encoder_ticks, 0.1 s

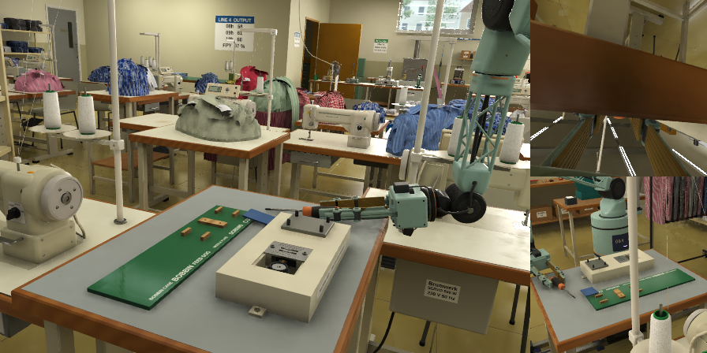R joints 69 64 112 98 79 4, 600 -559 21, 96 22 -18, -22 97 0, 52. Torso joints 153. Base. Camera 377 505 417, 35 -90 -28, -93 -38 5
2830,2773,3327,3159,2949,2091,52,153,0,0,2048

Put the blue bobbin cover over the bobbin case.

2830,2771,3328,3159,2946,2092,65,153,0,0,2048
